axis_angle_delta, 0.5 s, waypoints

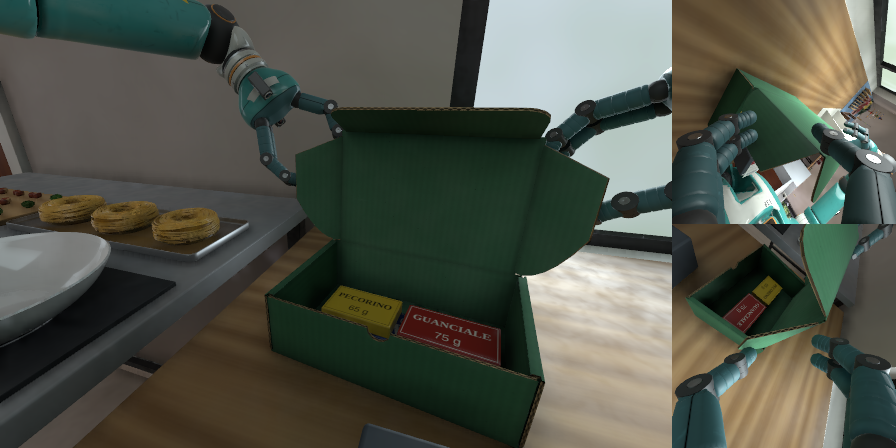R 564 -81 190, 5 71 -71, 77 42 48, 60, tips 0 -39 145, 12 38 147, -12 38 146. L 588 212 188, -6 -71 -70, 49 -63 60, 60, tips 0 40 145, 12 -38 147, -12 -38 147. Base. Head 21 21. Camera 194 34 260, 87 34 -36, 37 -93 0

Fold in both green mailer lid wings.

right position: -1.3 4.7 -0.2; rotation: -0.09 -0.85 0.52 7.4; gripper: 6.1; thumb: 0.0 0.0 0.1; index: 0.0 0.0 0.0; middle: 0.0 0.0 0.0
left position: -2.1 -4.4 -0.1; rotation: -0.06 -0.83 -0.56 7.0; gripper: 6.1; thumb: 0.0 0.0 0.0; index: 0.0 0.0 0.0; middle: 0.0 0.0 0.0
base: 0.0 0.0 0.0
head: -0.1 0.0
